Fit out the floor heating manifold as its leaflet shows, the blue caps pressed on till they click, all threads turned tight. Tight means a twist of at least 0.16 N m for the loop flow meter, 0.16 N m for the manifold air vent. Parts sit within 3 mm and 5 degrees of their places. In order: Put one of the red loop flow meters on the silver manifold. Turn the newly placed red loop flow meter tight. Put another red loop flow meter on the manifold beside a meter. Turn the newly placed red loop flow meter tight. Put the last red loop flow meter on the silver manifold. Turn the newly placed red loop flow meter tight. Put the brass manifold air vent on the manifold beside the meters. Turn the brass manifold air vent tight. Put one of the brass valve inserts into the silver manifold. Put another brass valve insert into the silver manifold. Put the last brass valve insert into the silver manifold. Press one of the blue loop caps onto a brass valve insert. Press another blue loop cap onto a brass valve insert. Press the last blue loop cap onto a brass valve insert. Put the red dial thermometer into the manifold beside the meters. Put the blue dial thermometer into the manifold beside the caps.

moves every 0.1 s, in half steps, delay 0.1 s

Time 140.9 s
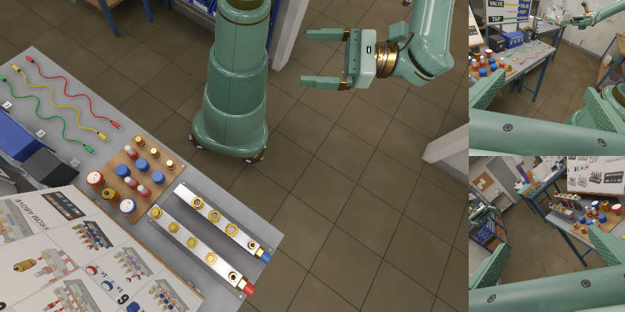C567 R425591393554520418418533454110e415526483 L543591347404521520519494598110e597539395

hold
R500502500 L500502500
R500508500e502510501 L500510500e506506499
R500518500e503522502 L500518500e511516498
R502528501e503532502 L502528501e513526499
R502536501e502538501 L502536501e509532497
R500546500e504544498 L500546500e504538493
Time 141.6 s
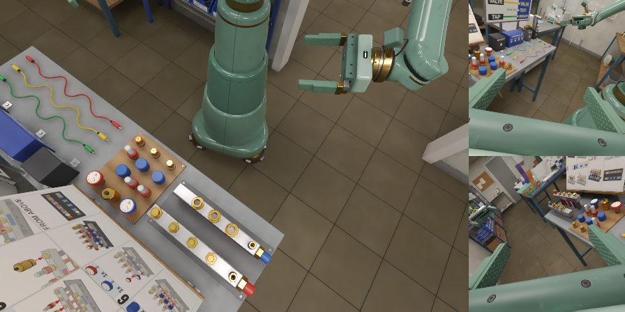C567 R425596394554520418418533454110e416533483 L543596347404521520519494598110e598544395

R498552499e505550492 L500552500e499540490
R498548499e503546495 L500548500e502540494
R500544500e503544499 L500544500e503540495
R502542501e502544501 L500542500e504540498
R502542501e502544501 L500542500e504540498
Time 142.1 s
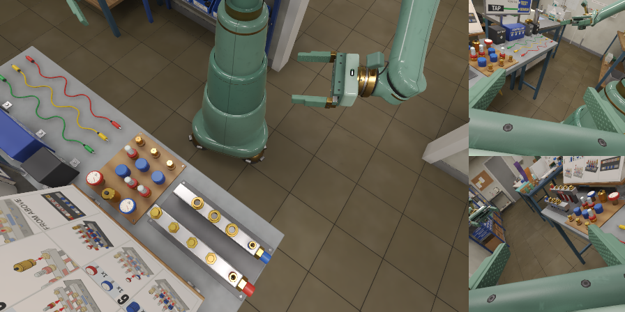C567 R425608393554520418418533454110e417543482 L542608347404521520519494598110e599553393

R500540500e501542503 L500540500e504540500
R500542500e500542500 L500542500e504542500
R500544500e500544500 L500544500e503542499
R499542502e502542501 L502542501e504542500
R500542500e502544501 L502542501e503542499
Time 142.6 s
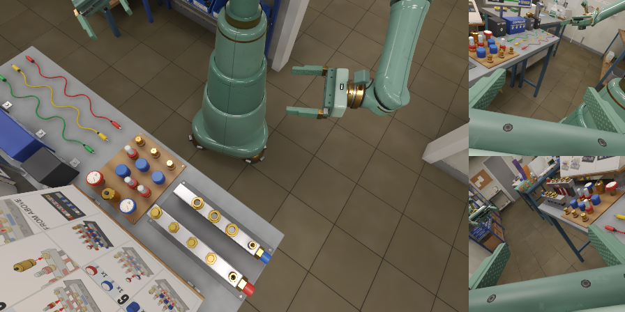C567 R425619393554520418418533454110e417554482 L542619347404521520519494598110e600564393

R500540500e500542500 L500540500e504540500
R500544500e500542500 L500544500e504542498
R500544500e500544500 L500544500e504542498
R502544501e502544501 L500544500e503542499
R502542501e502542501 L500542500e503542499
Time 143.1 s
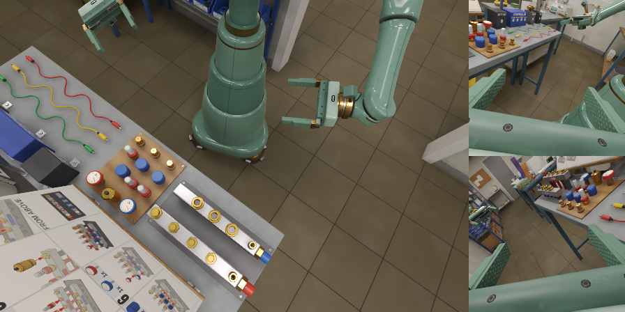C567 R425631393554520418418533454110e417566482 L543631347404521520519494598110e600575392

R499542502e500542500 L500542500e503542499
R500540500e500542500 L500540500e506542502
R500544500e500544500 L500544500e504542500
R500546500e501544498 L501546503e504544498
R500542500e500542500 L502542501e506542499
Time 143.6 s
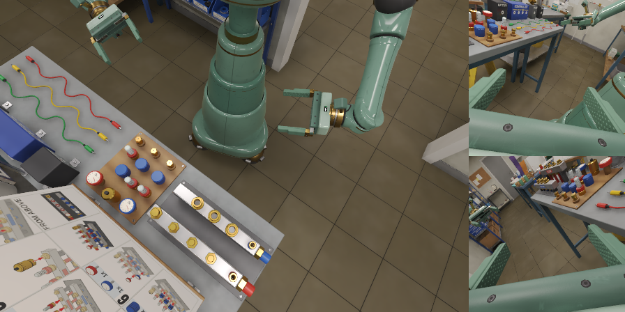C567 R425642393554520418418533454110e417577482 L542642347404521520519494598110e601586392

R500540500e502542501 L500540500e507540500
R499536502e501540503 L500536500e509540501
R500530500e498536506 L500530500e514538504
R500520500e498526506 L500520500e512528503
R500510500e501514503 L500510500e507514500
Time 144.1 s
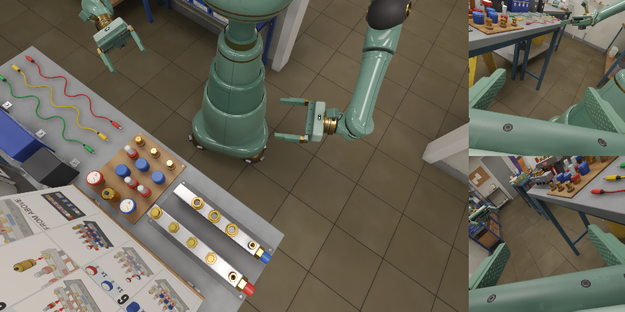C567 R425652394554520418418533454110e417588482 L542653347404521520519494598110e604597392

hold
hold
hold
R499500497
R500496486
R502488468501498503500e481496485
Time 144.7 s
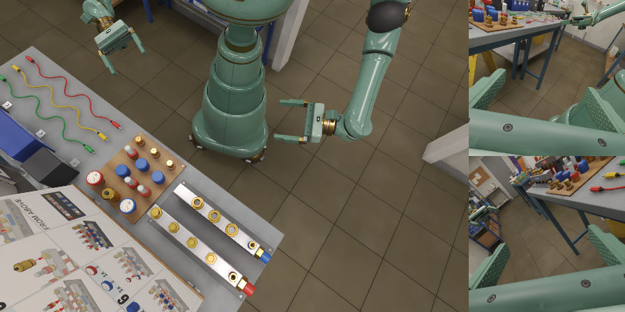C567 R425653393554520418418533454110e417590482 L542654347404521520519494598110e605598392

R501478446501496506500e466490476
R502470427503496507500e456486465
R503462414505496508500e449480458
R505456411506498509500e440472452
R504450412511502509500e433460450
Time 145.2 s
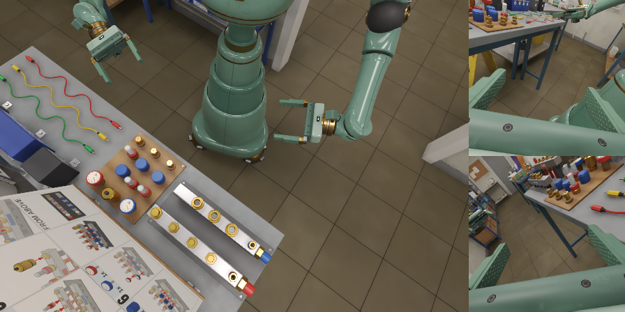C567 R425647378555524420418531452110e409587475 L542654347404521520519494598110e604598392

R500448422515506510500e430446450
R494448435519510512500e429434452
R483452453521516511500e431422456
R469460475526524512500e437412464
R452466497529532514500
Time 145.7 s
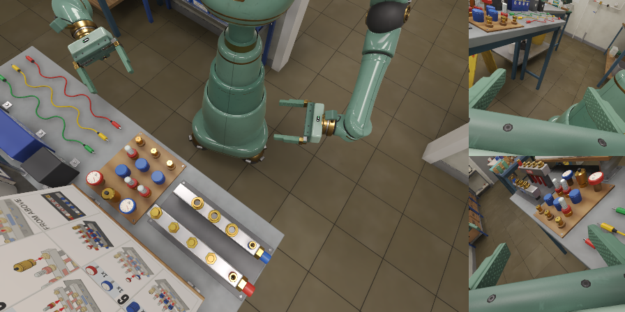C567 R425635359547540421412529463110e391572462 L542654347404521520519494598110e605598392

R435470520530538517500
R421474542530544517500
R411476561528550516500
R407476578525552516500
R410474587522552517500
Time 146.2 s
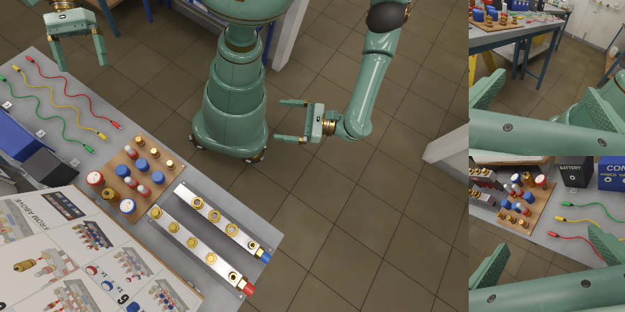C567 R404626369506567426402520510110e380542463 L542654347404521520519494598110e605598392

R417472592521550516500e500424529 Le499500502
R428474589517546514500e504440534
R439474584514544511500e509456537
R455478573511534509500e511466531
R472484551507524507500e508478522
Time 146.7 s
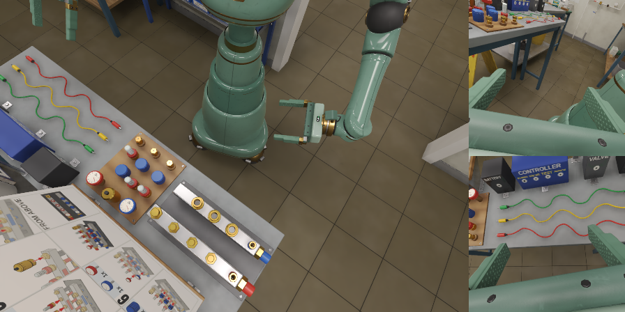C567 R386620390472576441413505549110e380528470 L542654347404521520519494598110e604598392

R485492531504514505500
R492496512503506502500
hold
R501500498500500500500
hold
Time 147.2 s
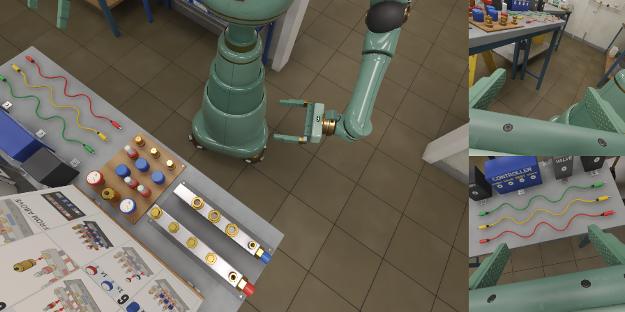C567 R382618397462577448419500559110e382524473 L542654347404521520519494598110e604598392

hold
B502502500
B505507500
B509513500
B514519501
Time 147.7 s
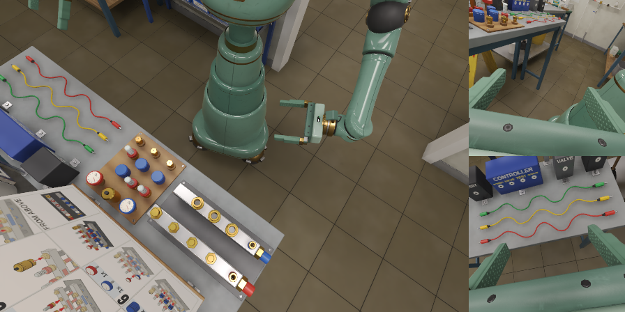C567 R383618396462577448419500559110e384525470 L544654345404521520519494598110e607598390

B518525501
B522530501
B525535500
B529539500
B531542501
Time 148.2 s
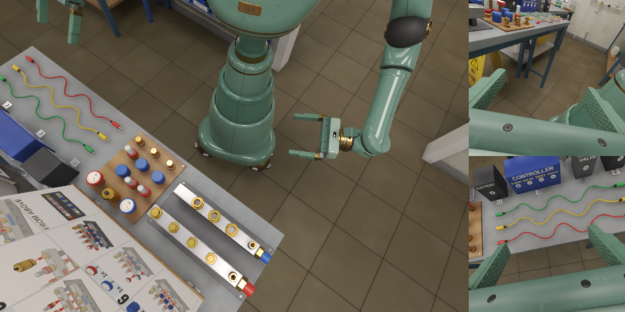C567 R394618382462577448419500559110e393525458 L554654333404521520519494598110e616598378

B533546501
B535548501
B537550501
B537551502
B537551501
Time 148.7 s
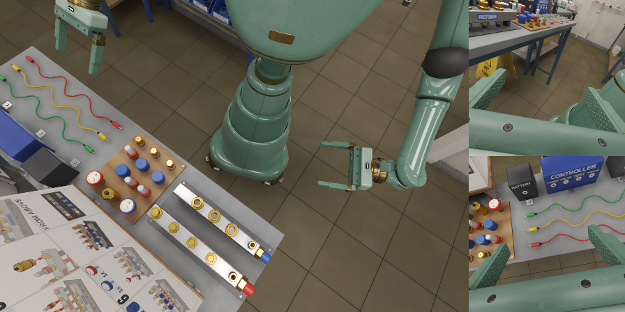C567 R413618358463577448419500559110e412525434 L573654309404521520519494598110e635598354

B537551501
B535549501
B534546501
B532543501
B529540501
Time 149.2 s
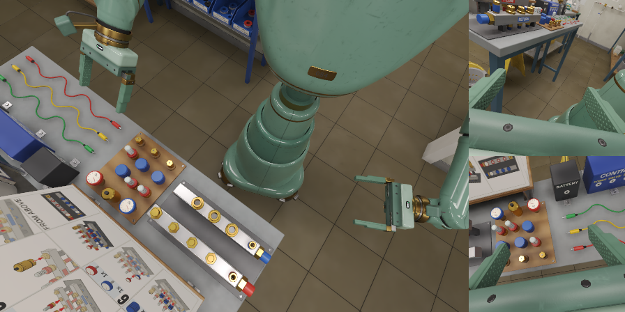C567 R433618332463577448419500558110e432525408 L594654284404521519518494598110e655598330

B526536501
B523532501
B519526500
B515520500
B511514500
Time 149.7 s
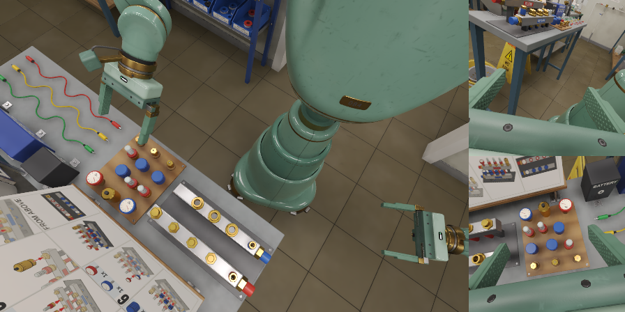C567 R447618314463577448419500558110e445525390 L608654266404521519518494598110e669598312

B506509501
hold
hold
hold
hold
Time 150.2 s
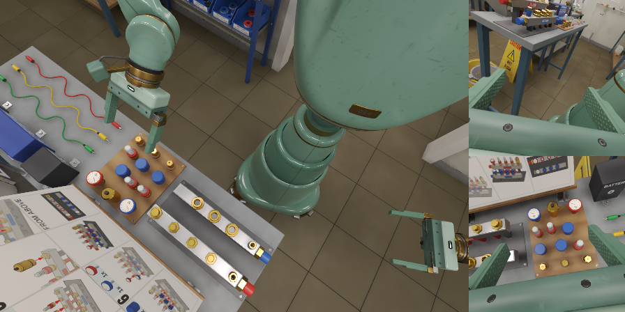C567 R451618310463577448418500558110e449525386 L611654262404521519518494598110e673598309

hold
hold
hold
hold
hold
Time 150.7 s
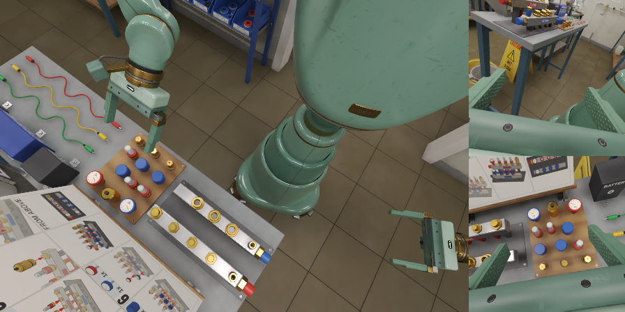C567 R450618310463577448418500558110e449525386 L611654262404521519518494598110e673598309

hold
R498516492508510495483
R496532481515520488464
R495540475518526483500
R497542475519528481480
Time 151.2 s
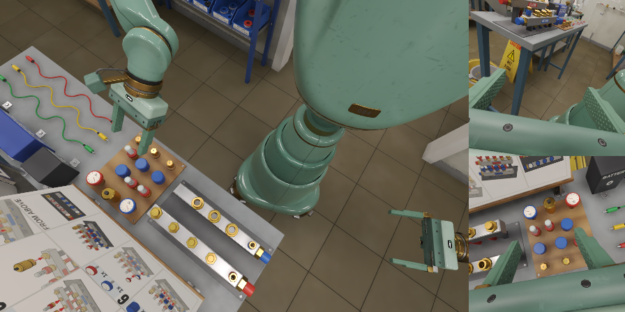C567 R450622308463582456424500565074e448529383 L611654262404521519518494598110e673598309

R499542476520528480500
R499540476519528479488
R499540476516526479500
R500542474514526478500
R502540475514528478500
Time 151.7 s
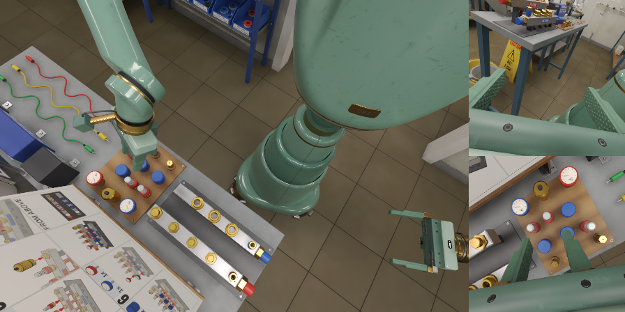C567 R449635300473594481445501583043e446544369 L611654262404521519518494598110e673598309

R502540475514528478500
R501540472512526477500
R501538472511526476500
R503534473508526477500
R502532478507524478500
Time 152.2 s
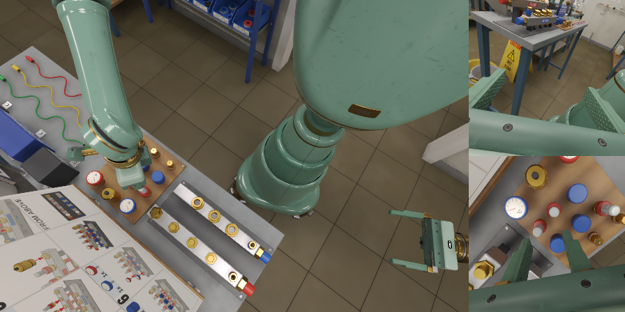C567 R450645293491600497467500594043e448553357 L611654262404521519518494598110e673598309

R502526482504518483500
R500516488502510489500
R500506496502506494500
hold
hold
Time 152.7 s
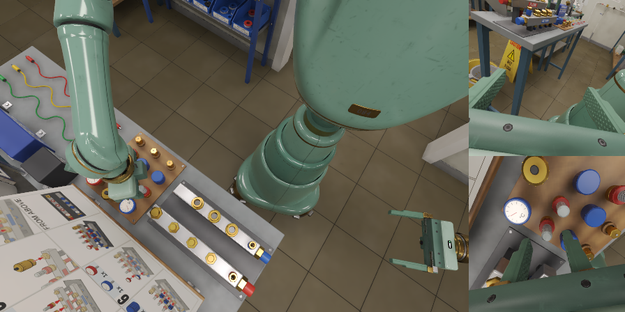C567 R450649290501600500476500597043e450557353 L611654262404521519518494598110e673598309

hold
R500500500
R500512500
R499530502
R499548502
R502556501499498502500
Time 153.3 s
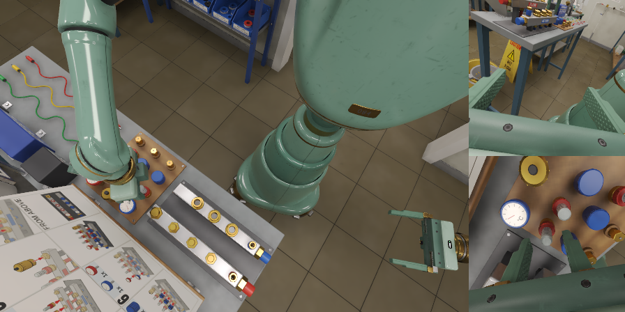C567 R450655291501600500476500597043e451560351 L611654262404521519518494598110e672598309

R502554501
R499544502
R500528500
R500512500
hold
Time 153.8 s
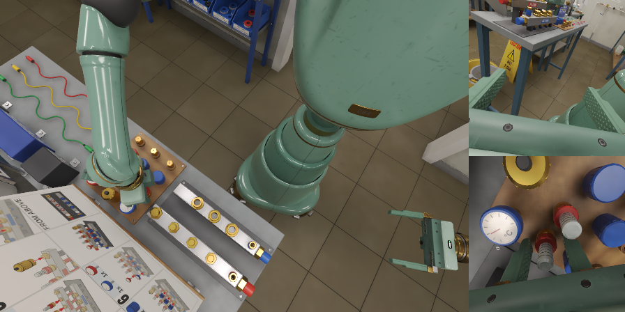C567 R450665290500600500475500597043e454566348 L611654262404521519518494598110e673598309

hold
R499498502500500500460
R499500502500500500460
R500500500500500500463
hold
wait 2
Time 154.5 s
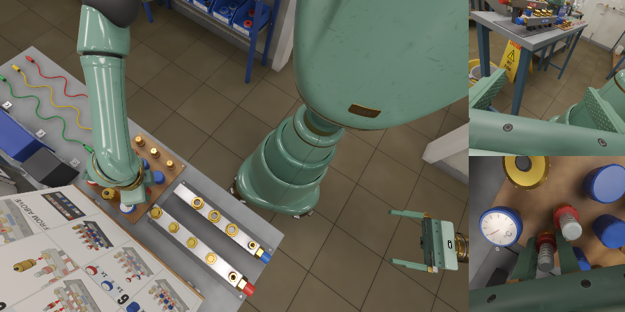C567 R450665291500600500475500597026e454566348 L611654262404521519518494598110e672598309

R500476500500498500500
R503450499500490500500
R509424494500468500500
R518410487500446500500
R532408476502434501500
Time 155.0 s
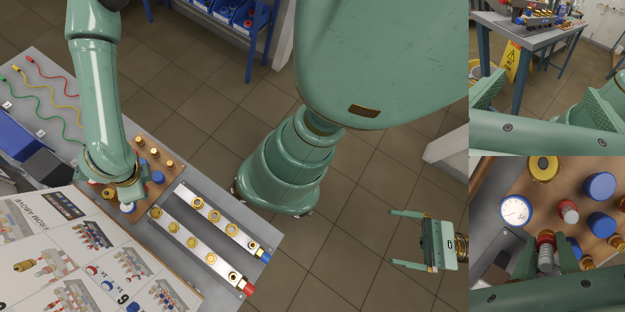C567 R451653290499600499460501592026e452561351 L611654262404521519518494598110e672598309

R546418465503430499500e491470487
R560430455503430499500
R567442448501430498500
R574458443500430500500
R578470441500430500500
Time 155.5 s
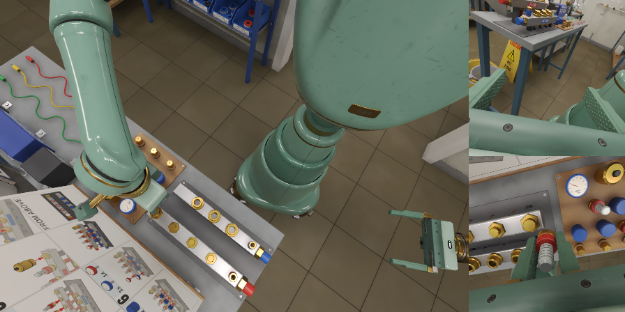C567 R465634279500600500414500551026e450555347 L611654262404521519518494598110e673598309

R582482439500430500500
R581492438500432500500
R581500438500432500500
R577508443500434500500
R565512451499446502500
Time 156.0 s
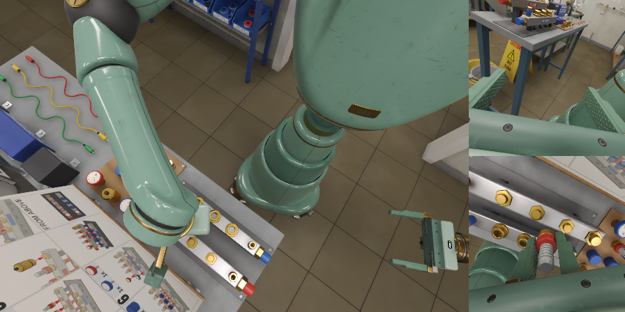C567 R488632261500600501401500483026e460561326 L611654262404521519518494598110e673598309

R549512465497458501500
R531510477498472499500
R518508487498484499500
R508504495500494500500
hold
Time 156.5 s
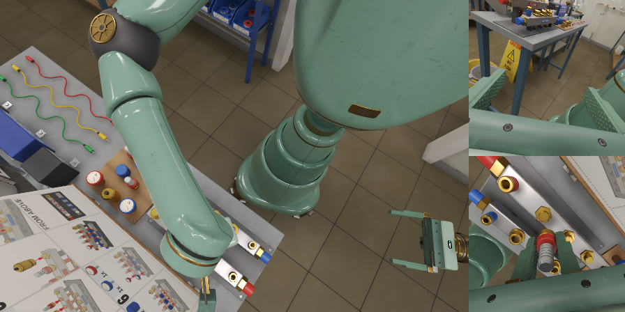C567 R495635255500600500408500461026e466564320 L611654262404521519518494598110e673598309

hold
R500498500
R502498497
R506498483
R511500469
R509506470497500501500
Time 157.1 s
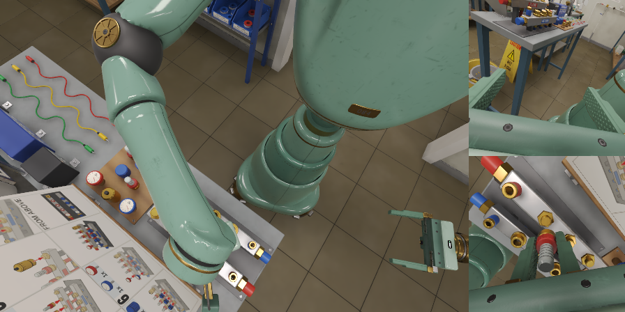C567 R496635253500600500408500461026e467564318 L611654262404521519518494598110e673598309

R506514480
R501518491
R499518497500500500500
R502512501
hold
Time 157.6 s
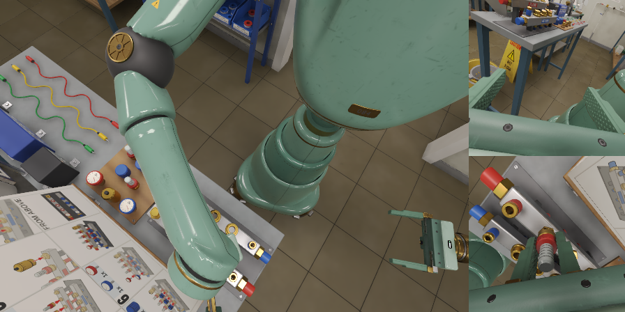C567 R497639249500600499408500461026e472566315 L611654262404521519518494598110e673598309

hold
R501502503500532500500
R501502503500566500500
R502502501500594500500
R502502501501612498500e499494497
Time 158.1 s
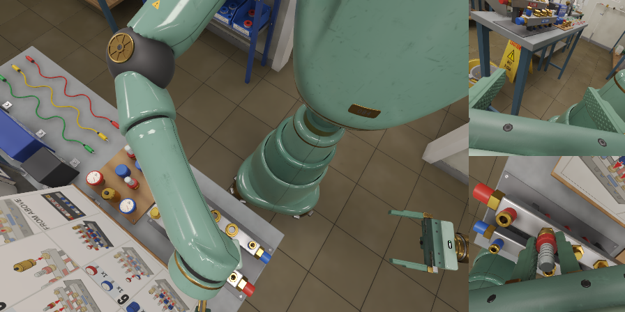C567 R497639249499600499400499500026e472566315 L611654262404521519518494598110e673598309

R502502501499620497500
R501502503499622497500
R501502503501622498500
R501502503501622498500
R502502501499622497500
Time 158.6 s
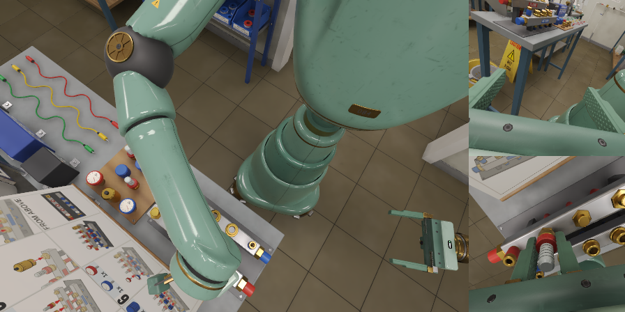C567 R497639249499600499455500589026e472565314 L611654262404521519518494598110e673598309

R501502503499622497500
R501502503499622497500
R501500503501622498500e499492497
R501500503501622498500
R501500503499622497500
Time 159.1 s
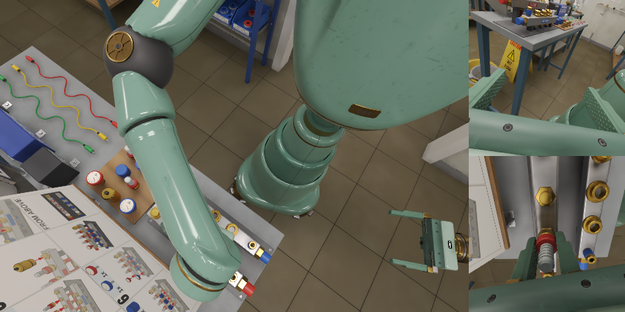C567 R497639249499600500550501586026e472565314 L611654262404521519518494598110e672598309

R501500503499622497500
R501500503501622498500
R501500503501622498500
R501500503501620498500
R501500503500620496500
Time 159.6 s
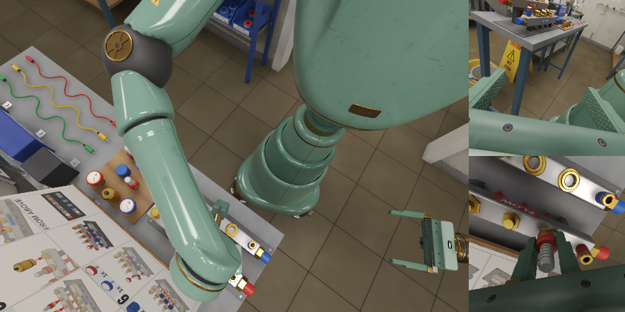C567 R497639249499600500598501482026e472564313 L611654262404521519518494598110e672598309

R501500503500622496500e495490497
R501500503499622497500
R502500501499622497500
R502500501499620497500
R502500501499614497500
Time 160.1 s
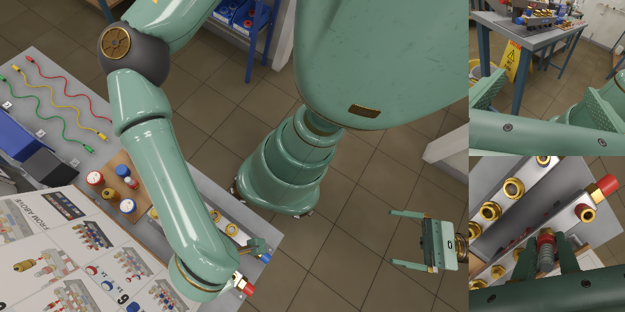C567 R497639249500600500528500404026e471562313 L611654262404521519518494598110e673598309

R502500501499588497500
R502500501499554497510
R502500501498524499500
hold
hold
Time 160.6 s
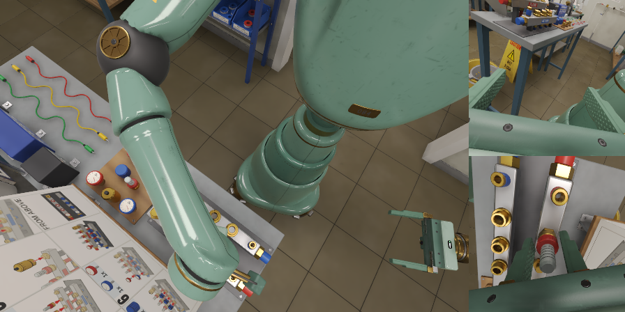C567 R497639249500600500483500401036e471562313 L611654262404521519518494598110e673598309

R500498500500500500500
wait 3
R500498500500468500500
R500498500500434500500
R501500503500406500500
R501500503499388502500
